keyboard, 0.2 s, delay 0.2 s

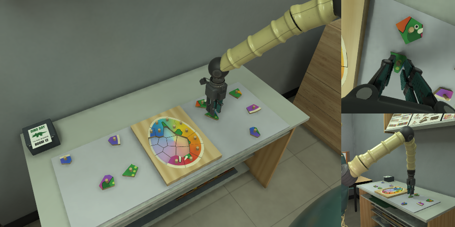R 182 885 881, 0 100 -1, 85 0 52, 24. Camera 944, -1 72 69, 100 2 0

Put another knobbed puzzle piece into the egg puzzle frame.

-
